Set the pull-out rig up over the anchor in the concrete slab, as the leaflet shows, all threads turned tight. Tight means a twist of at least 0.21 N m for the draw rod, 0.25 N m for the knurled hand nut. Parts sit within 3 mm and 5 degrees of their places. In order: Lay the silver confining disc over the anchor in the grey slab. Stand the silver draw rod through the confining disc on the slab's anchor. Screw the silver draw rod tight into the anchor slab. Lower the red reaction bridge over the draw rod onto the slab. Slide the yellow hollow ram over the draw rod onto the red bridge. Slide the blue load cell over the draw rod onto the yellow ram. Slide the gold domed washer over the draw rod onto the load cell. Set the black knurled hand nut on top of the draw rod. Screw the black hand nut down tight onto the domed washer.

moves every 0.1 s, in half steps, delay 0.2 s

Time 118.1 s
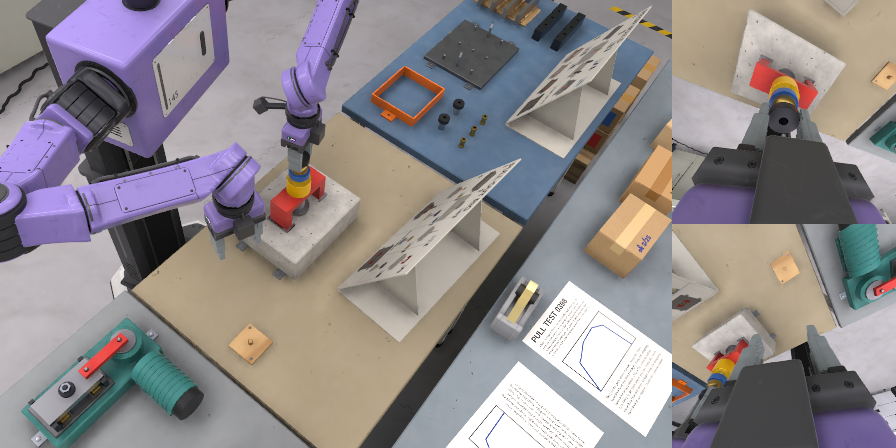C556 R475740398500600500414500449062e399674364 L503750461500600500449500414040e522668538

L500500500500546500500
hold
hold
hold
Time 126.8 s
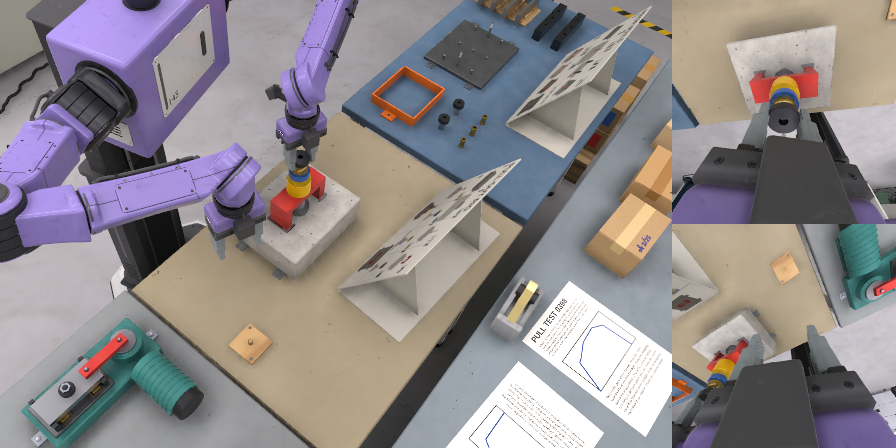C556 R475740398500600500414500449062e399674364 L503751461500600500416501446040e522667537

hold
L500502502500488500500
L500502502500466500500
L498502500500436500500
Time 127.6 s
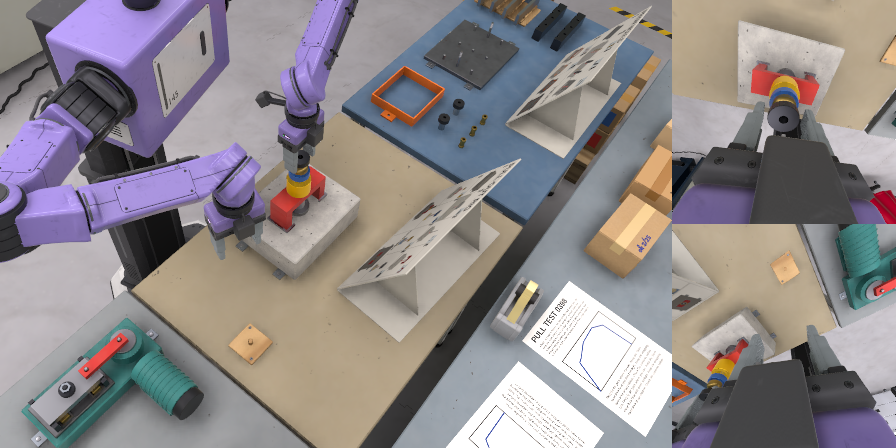C556 R475740398500600500414500449062e399674364 L502750461500600501448501415053e522667537

L500500500500374500500
L500500502500374500500
L500500500500374500500
L500500500500376500500
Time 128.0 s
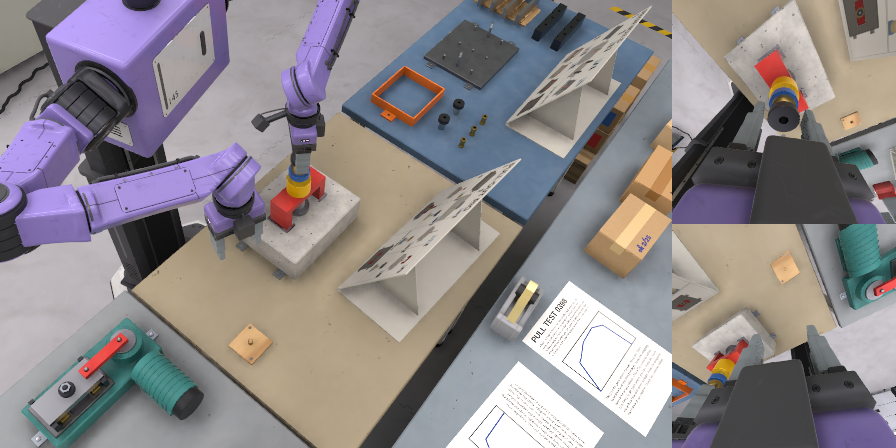C556 R475740398500600500414500449062e399674364 L503750461500600500525500403053e523669538

L500500500500376500500
L500500500500374500500
L500498500498374500500
L500498500500374500500
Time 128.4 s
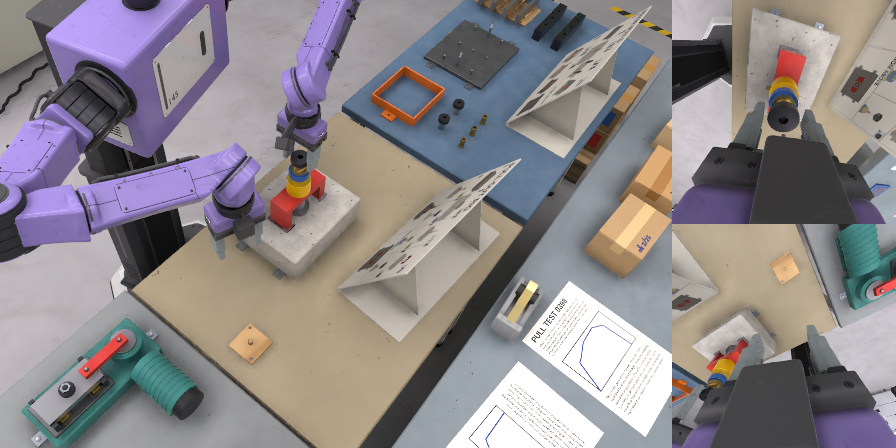C556 R475740398500600500414500449062e399674364 L503750461500600501587500450053e523670538

L498500502500376500500
L498500500500376500500
L500500500500376498500
L500500500500374498500
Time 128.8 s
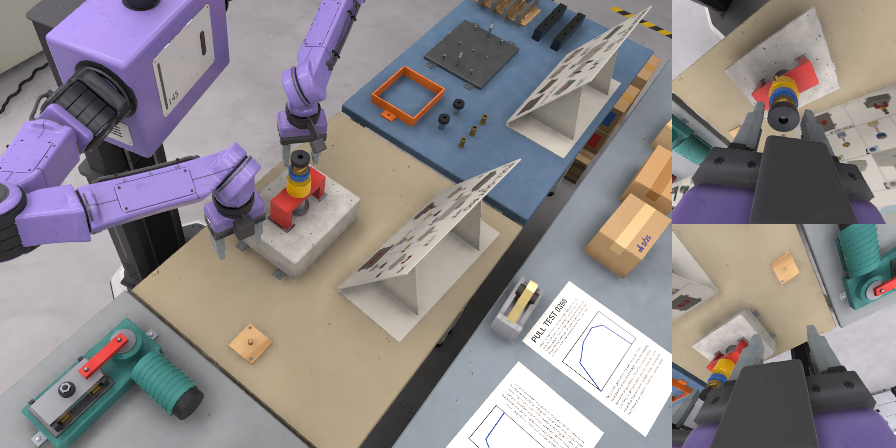C556 R475740398500600500414500449062e399674364 L502750461500600500596500528053e524672539

L500500502500374500500
L500500500500374500500
L500500500500376500500
L500500500500376500500
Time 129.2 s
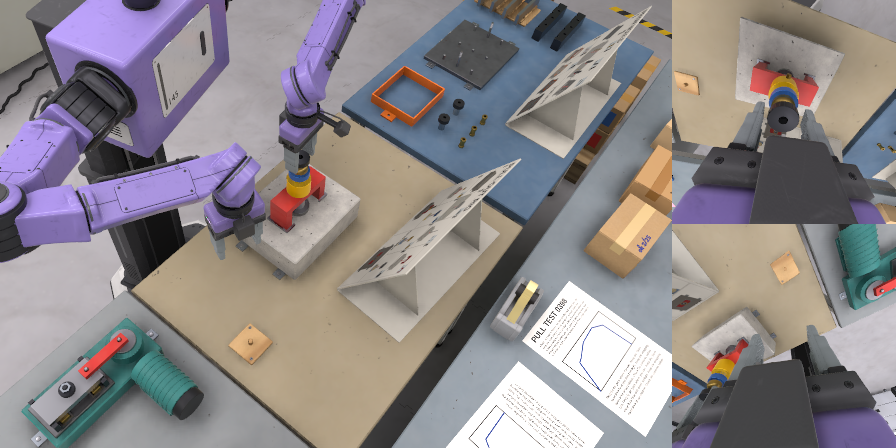C556 R475740398500600500414500449062e399674364 L502750461500600500546500589053e525675539

L500500500500374500500
L500500500500374500500
L500500502500374500500
L500500500500388500500
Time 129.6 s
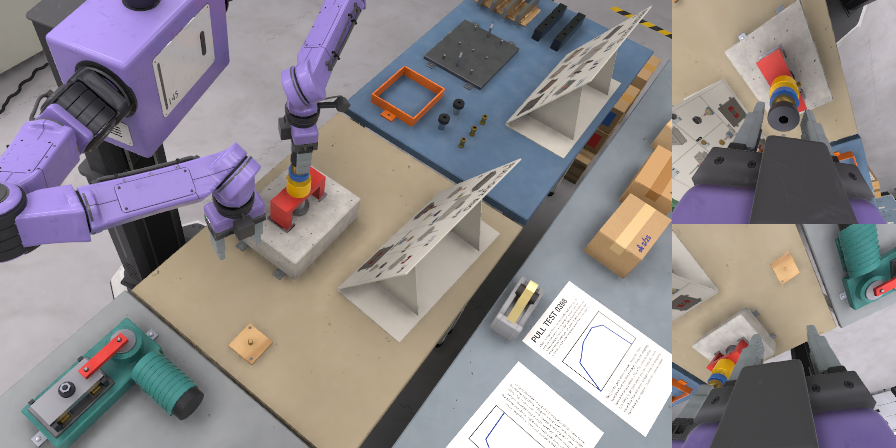C556 R475740398500600500414500449062e399674364 L502750461500600500468500595053e526677540

L500500500500408500500
L500500500500438500500
hold
L500500500500490500500
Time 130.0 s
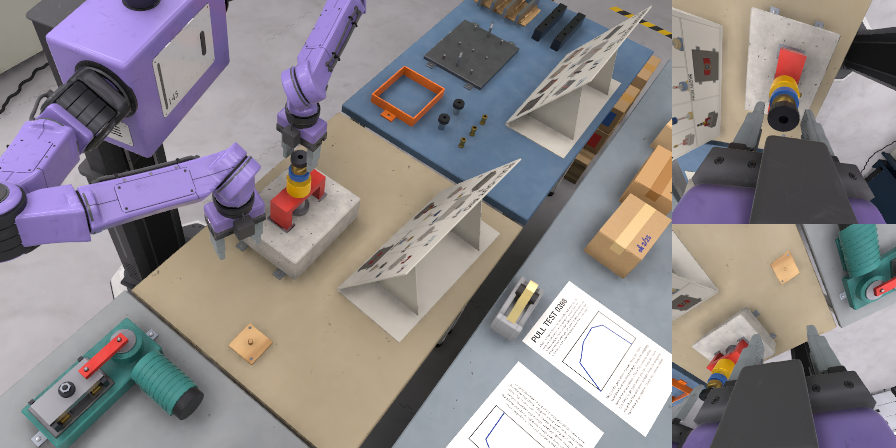C556 R475740398500600500414500449062e399674364 L503750461500600500416500554053e527680540

hold
hold
hold
L498500500500500500460
L498500500500500500460
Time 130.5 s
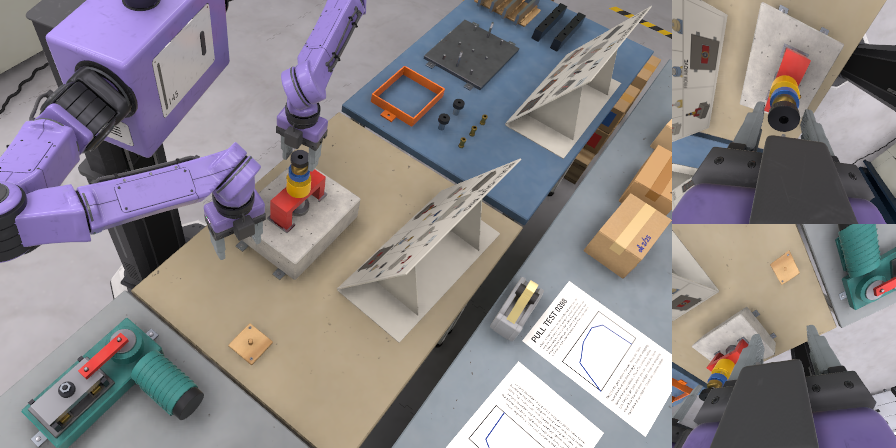C556 R475740398500600500414500449062e399674364 L503750461500600500412500547053e527681540

L500500500500500500460
L500500500500502500490
L500500500500512500490
L500500500500534500490
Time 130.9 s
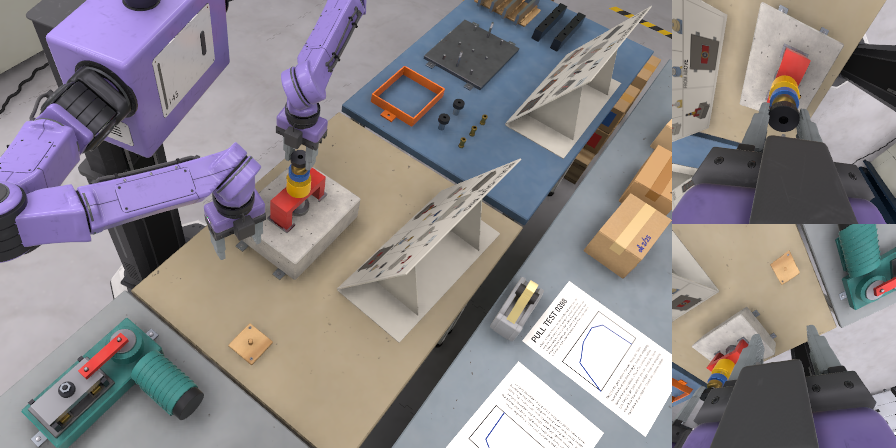C556 R475740398500600500414500449062e399674364 L503750461500600500412500547040e527681540

L500500500500564500500
L500500500500594500500
L500500500500614500500
L500498500500624500500
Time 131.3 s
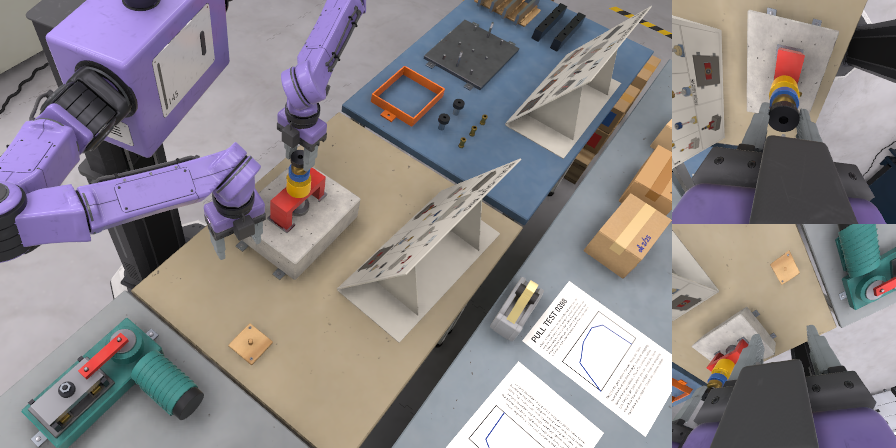C556 R475740398500600500414500449062e399674364 L503750461500600500427500569040e526680540

L500498500500626500500
L500498500500626500500
L500498500500624500500
L500498502500624500500
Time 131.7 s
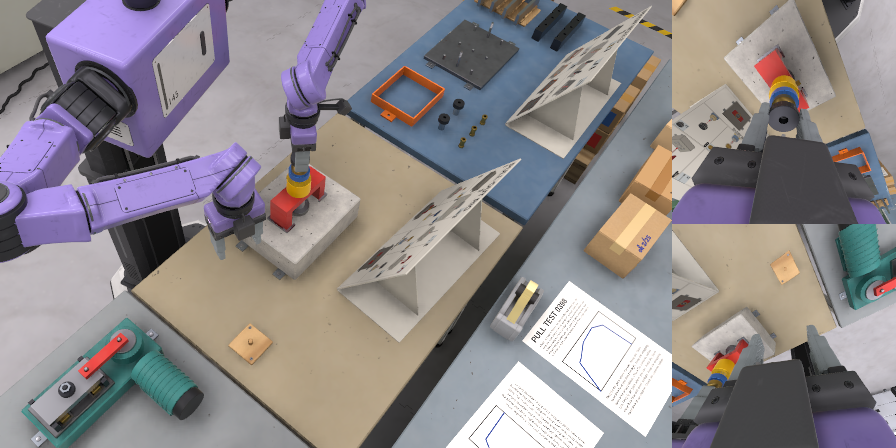C556 R475740398500600500414500449062e399674364 L503750461500600500497500600040e526677540

L500498502500626500500
L500498502500626500500
L500498502500626500500
L500498502500624500500
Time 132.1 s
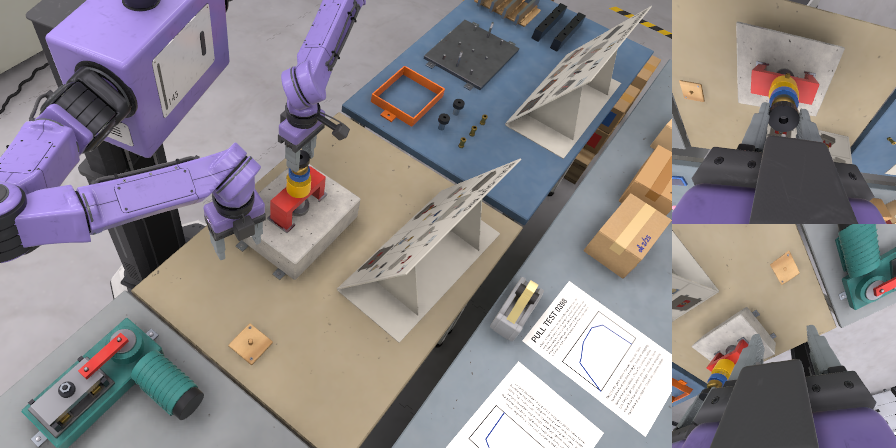C556 R475740398500600500414500449062e399674364 L503750461500600500570500572040e525674539

L500498502500626500500
L500498502500626500500
L500498502500626500500
L500498502500624500500
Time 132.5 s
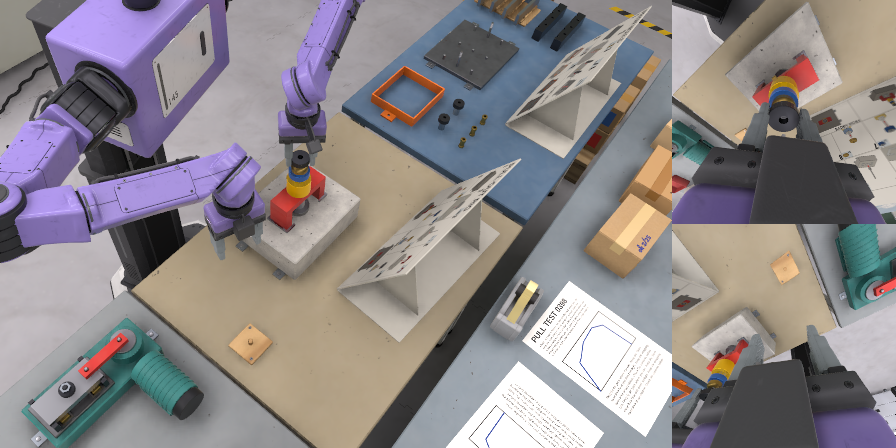C556 R475740398500600500414500449062e399674364 L503750461500600500600500499040e524672539

L500498502500624500500
L500498502500624500500
L500498502500626500500
L500498502500626500500
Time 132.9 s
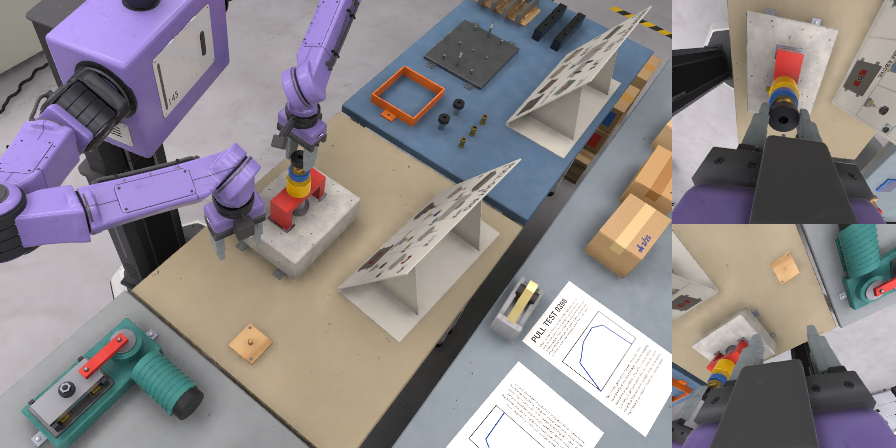C556 R475740398500600500414500449062e399674364 L502751461500600500569500428040e523670538

L500498502500626500500
L500498500500626500500
L500496500500626500500
L500496500500626500500
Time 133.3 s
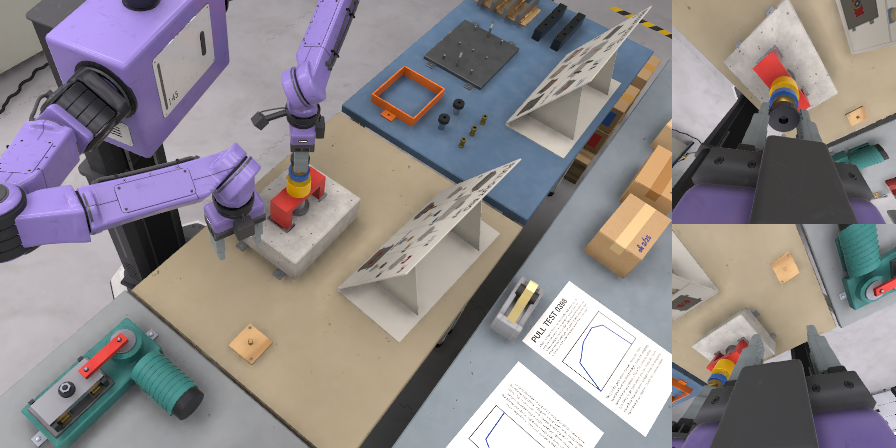C556 R475740398500600500414500449062e399674364 L502751461500600500496500400040e523669538

L500496500500612500500
L500496500500592500500
L500496500500562500500
L500496500500532500500
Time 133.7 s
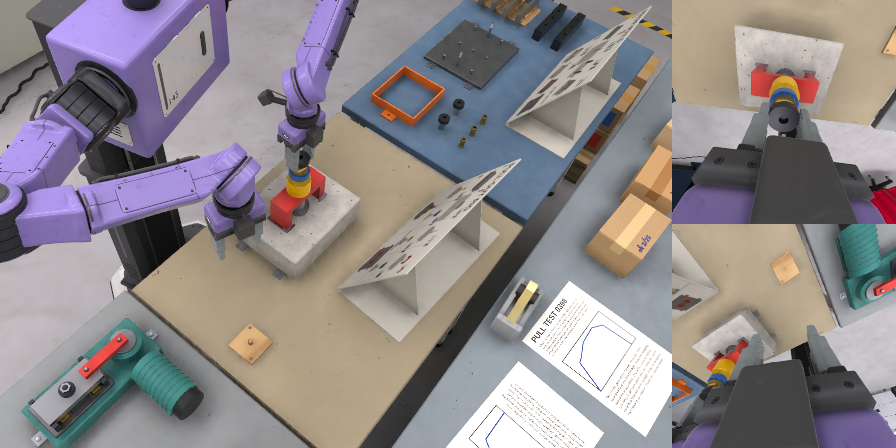C556 R475740398500600500414500449062e399674364 L502751461500600500428500430040e522667537

hold
hold
hold
L500496500500500500513
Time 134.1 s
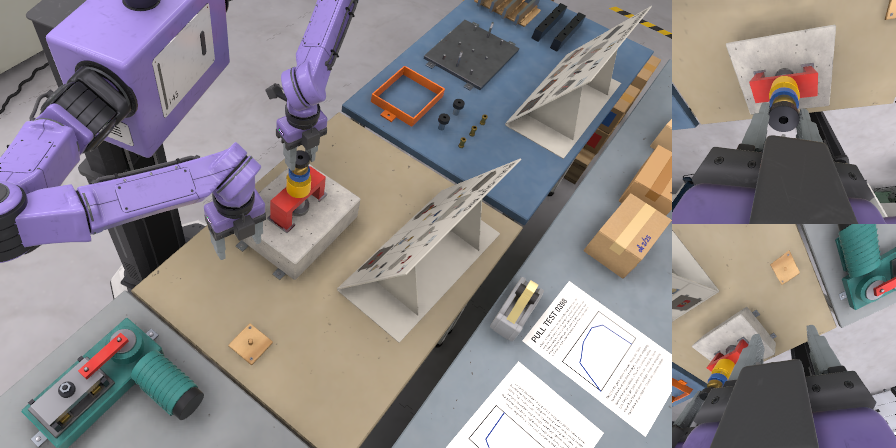C556 R475740398500600500414500449062e399674364 L502751461500600500416500446040e522667537

hold
hold
hold
L500502502500488500500
L500500502500466500500
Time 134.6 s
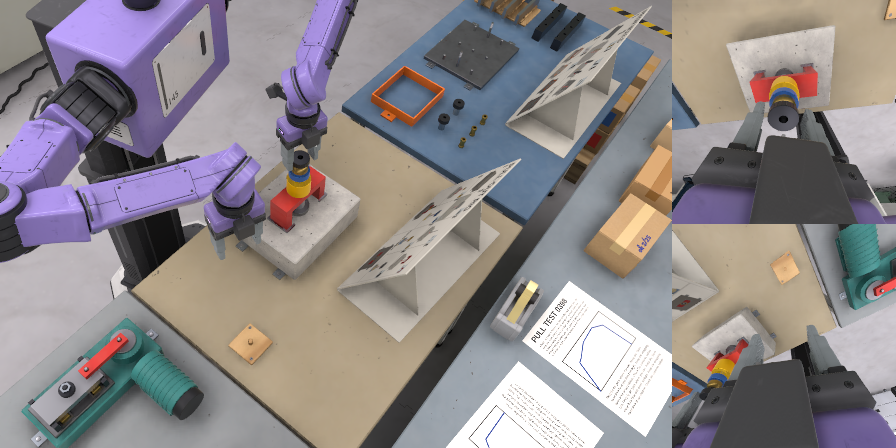C556 R475740398500600500414500449062e399674364 L503750461500600500416500446053e522667537

L500500502500436500500
L498500500500406500500
L498500500500386500500
L500500500500376500500
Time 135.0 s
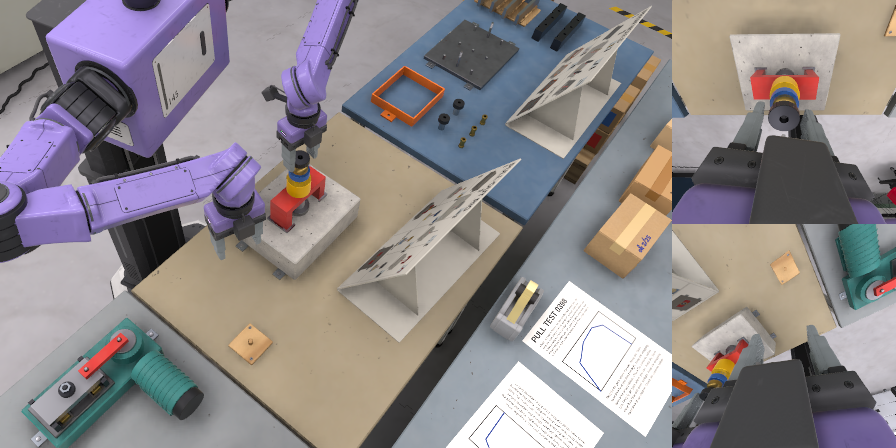C556 R475740398500600500414500449062e399674364 L503750461500600500428500431053e522667538

L500500500500374500500
L500500500500374500500
L500500500500376500500
L500500500500376500500
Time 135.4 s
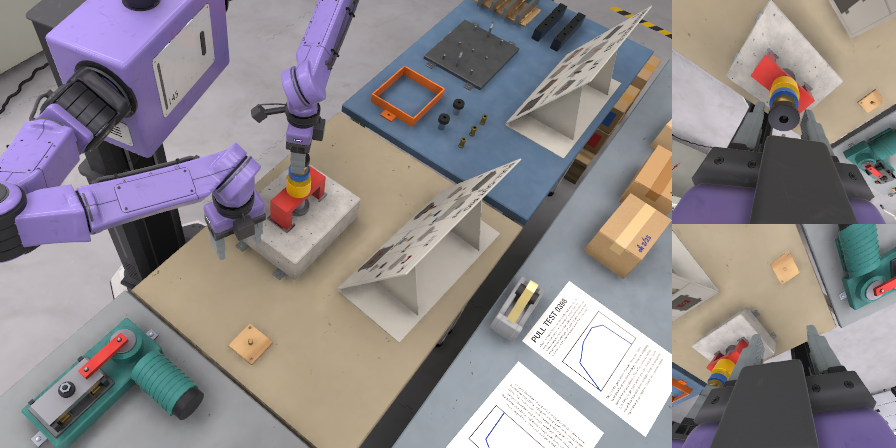C556 R475740398500600500414500449062e399674364 L503750461500600500495500400053e523668538

L500500500500376498500
L500500500500374498500
L500500500500374500500
L498500500498374500500
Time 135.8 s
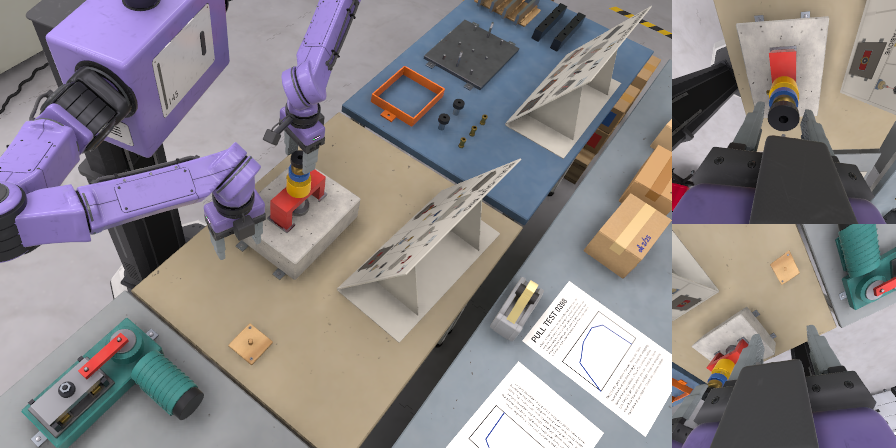C556 R475740398500600500414500449062e399674364 L503750461500600500568500427053e523670538

L500500500500376500500
L500500502500376500500
L500500502500374500500
L500500500500374500500
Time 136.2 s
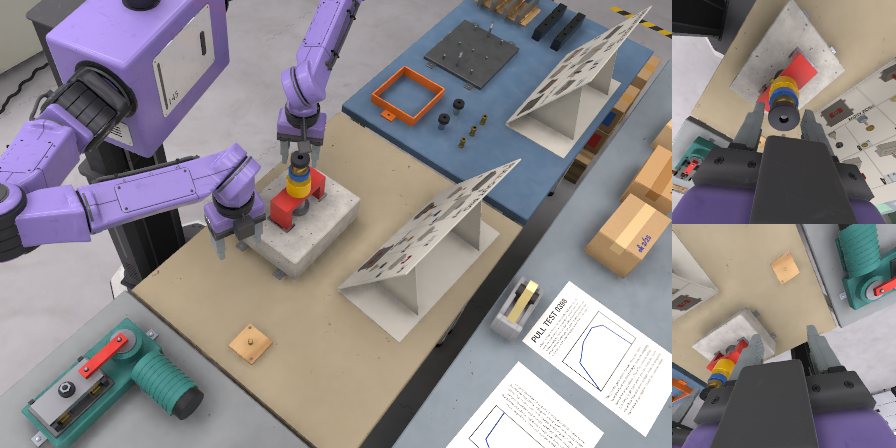C556 R475740398500600500414500449062e399674364 L502750461500600500600500498053e524671538

L500500500500376500500
L500500500500376500500
L500500500500374500500
L500498500500374500500
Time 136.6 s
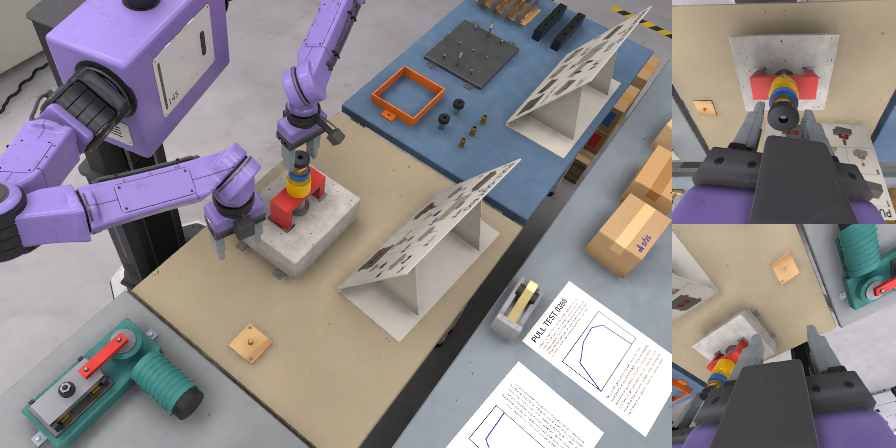C556 R475740398500600500414500449062e399674364 L503750461500600500571500571053e525674539

L500498500500374500500e504518501
L498500502502376500500
L500500500502376500500
L500500500500376500500
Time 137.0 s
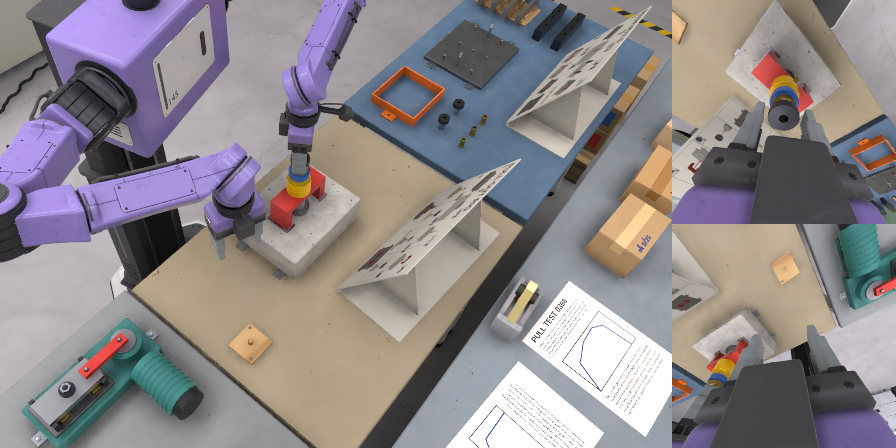C556 R475740398500600500414500449062e399674364 L503750461500600500498500600053e525676540

L500502500500386500500
L500500500500408500500
L500500500500438500500
L500500500
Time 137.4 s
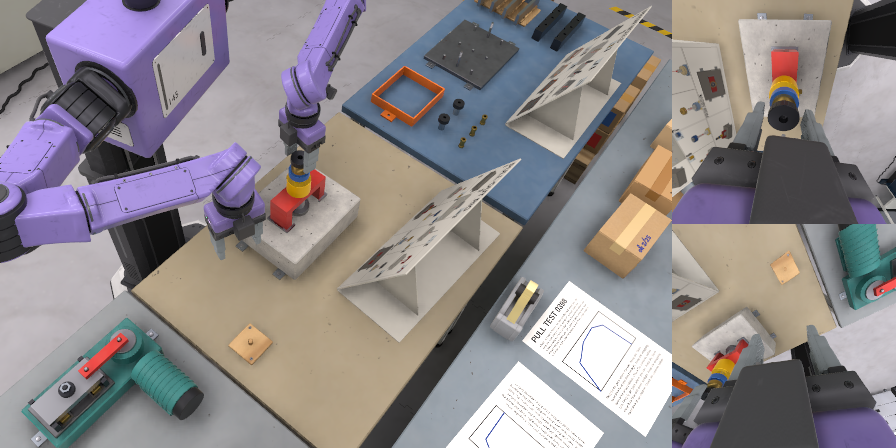C556 R475740398500600500414500449062e399674364 L502750461500600500428500570053e526680540

L500500500500490500500
hold
hold
hold
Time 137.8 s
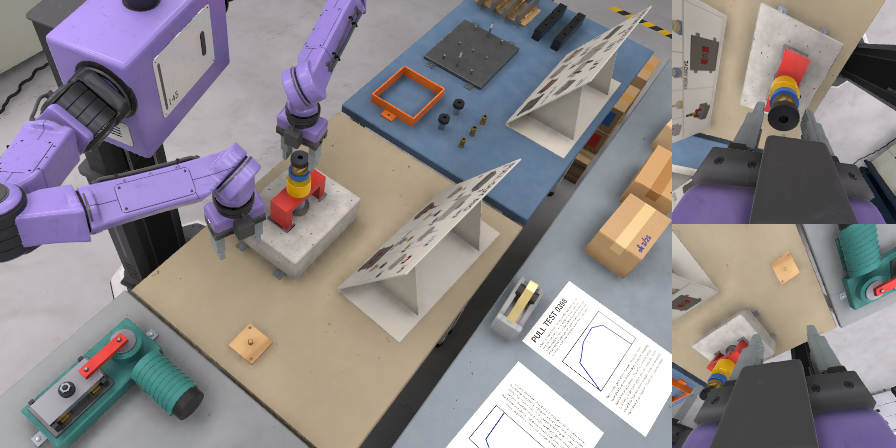C556 R475740398500600500414500449062e399674364 L503750461500600500412500547053e527681540

L500500502500500500460
L500500502500500500460
L500500500500500500460
L500500500500500500490
L500500500500512500490
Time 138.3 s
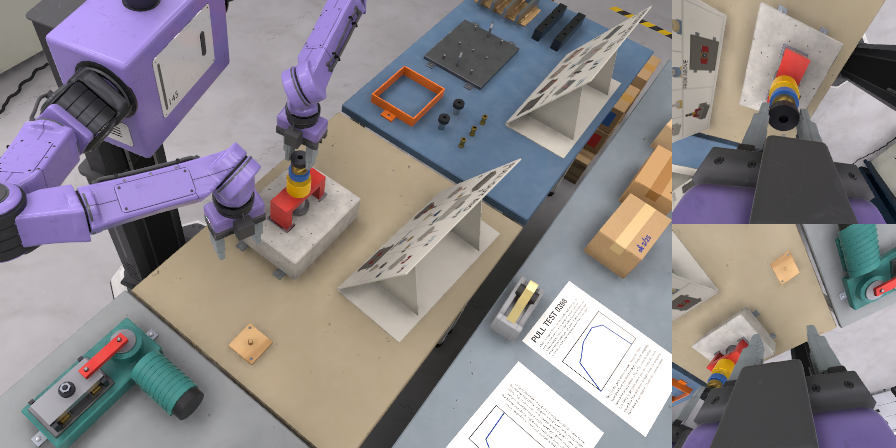C556 R475740398500600500414500449062e399674364 L503750461500600500412500547040e527681540

L500500500500534500490
L500500500500564500500
L500500500500594500500
L500500500500614500500
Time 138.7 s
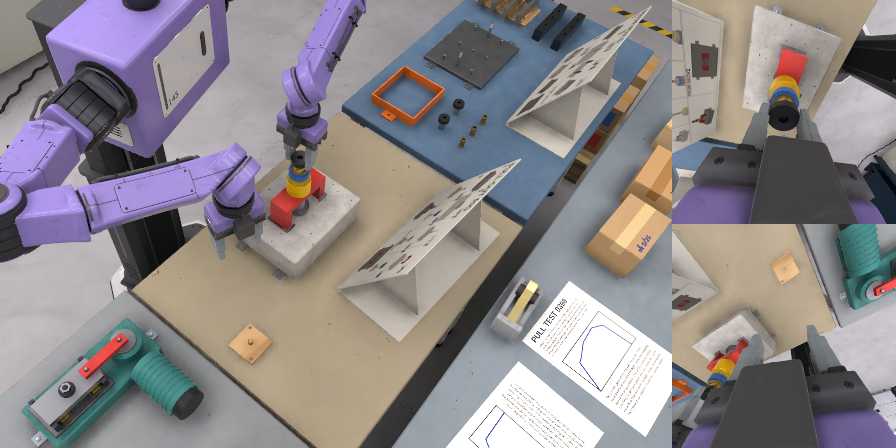C556 R475740398500600500414500449062e399674364 L503750461500600500419500558040e526680540

L500500500500622500500
L498498500500624500500
L498498500500626500500
L498498500500626500500
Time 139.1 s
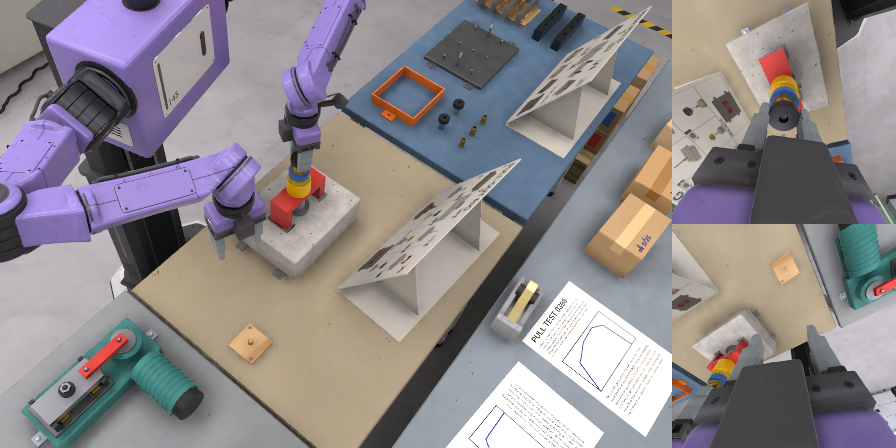C556 R475740398500600500414500449062e399674364 L503750461500600500477500597040e526678540

L498498500500626500500
L498498502500626500500
L498498502500626500500
L498498502500626500500
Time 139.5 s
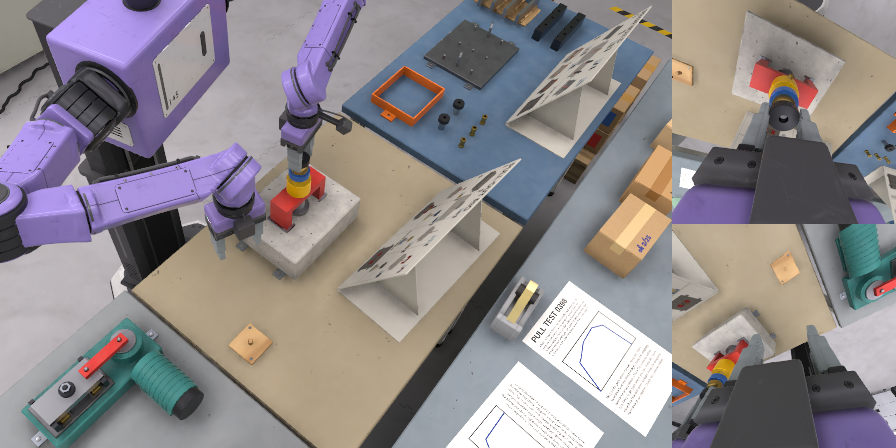C556 R475740398500600500414500449062e399674364 L503750461500600500554500584040e525675539

L498498502500624500500
L498498502500624500500
L500498502500626500500
L500498502500626500500
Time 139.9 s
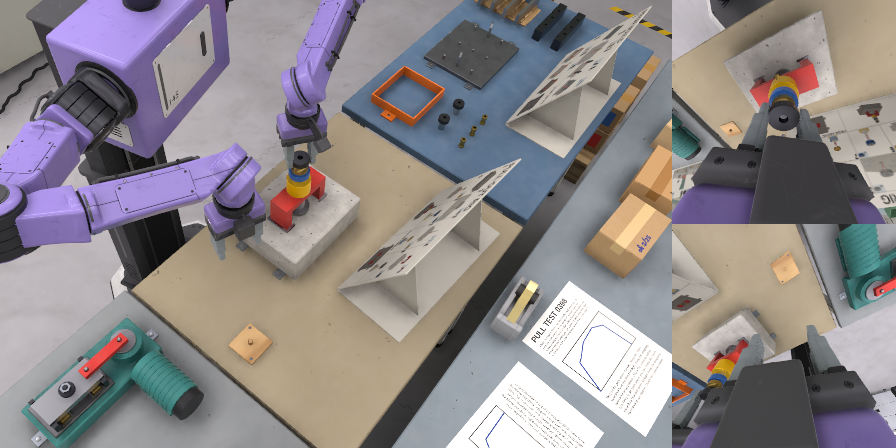C556 R475740398500600500414500449062e399674364 L503750461500600500598500520040e524672539

L500498502500626500500
L500498502500624500500
L500498502500624500500
L500498502500626500500
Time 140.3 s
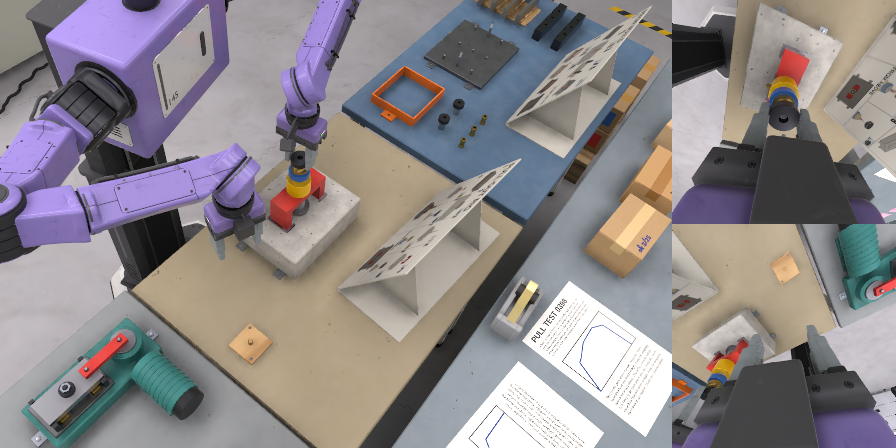C556 R475740398500600500414500449062e399674364 L502750461500600500582500443040e523670538

L500498502500626500500
L500498502500626500500
L500498502500626500500
L500496502500626500500
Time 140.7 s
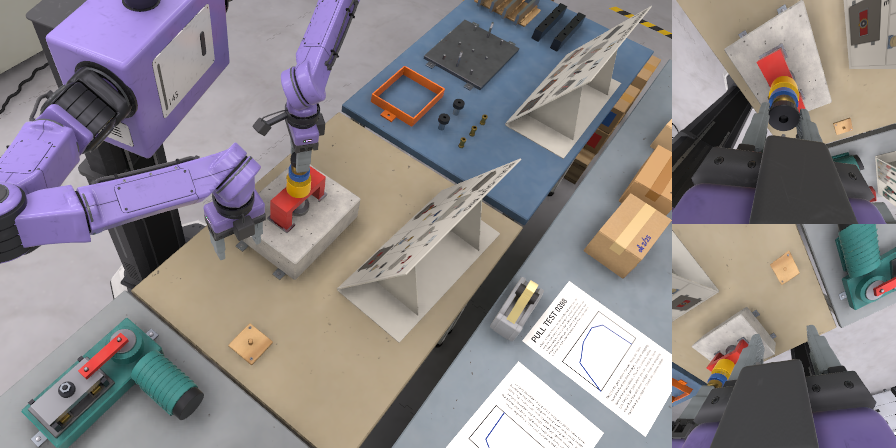C556 R475740398500600500414500449062e399674364 L502751461500600500516500401040e523669538

L500496500500626500500
L500496500500612500500
L500496500500592500500
L500496500500562500500
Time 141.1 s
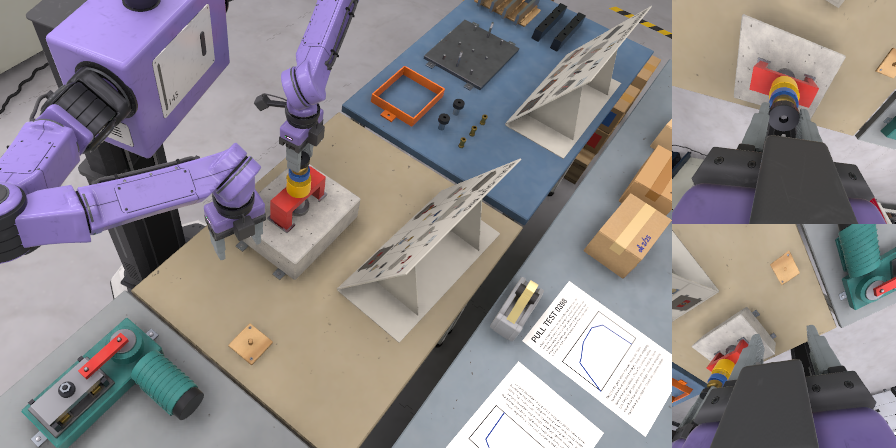C556 R475740398500600500414500449062e399674364 L502751461500600500440500420040e522668538

hold
L500496500500510500500
hold
hold
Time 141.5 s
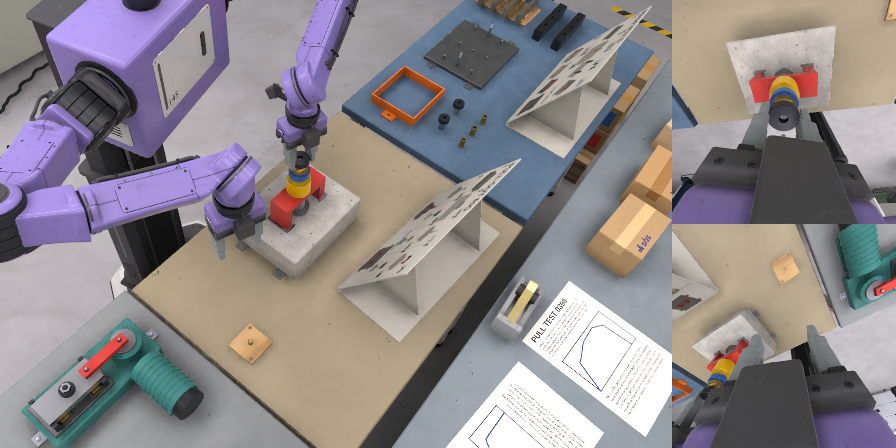C556 R475740398500600500414500449062e399674364 L502751461500600500416500446040e522667538

L500496500500500500513
hold
hold
hold
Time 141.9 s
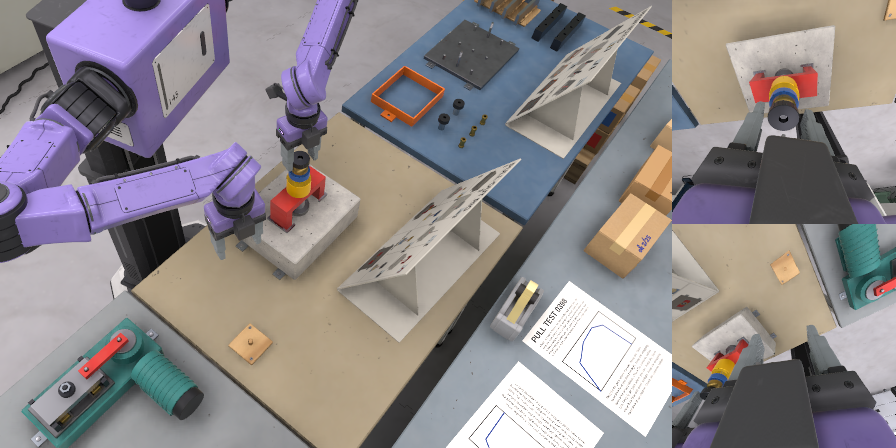C556 R475740398500600500414500449062e399674364 L503750461500600500416500446053e522667538

L500502502500496500500
L500500502500478500500
L500500500500452500500
L500500500500420500500
L500500500500394500500
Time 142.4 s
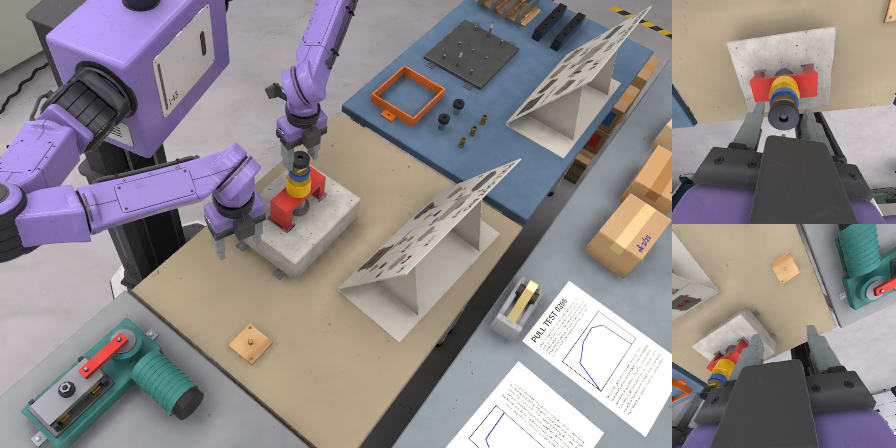C556 R475740398500600500414500449062e399674364 L503750461500600500418500443053e522667538

L500500500500380500500
L500500500500376500500
L500500500500376500500
L498500500500376500500
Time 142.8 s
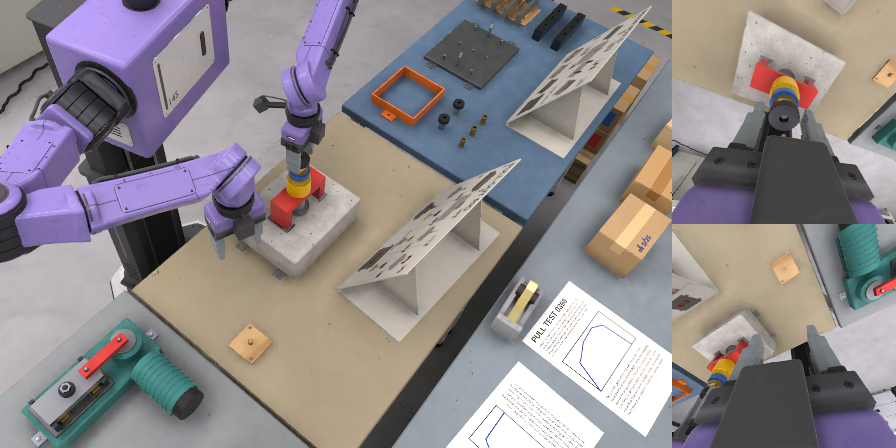C556 R475740398500600500414500449062e399674364 L503750461500600500465500406053e522668538

L498500500500374500500
L500500500500374500500
L500500500500374500500
L500500500500376500500
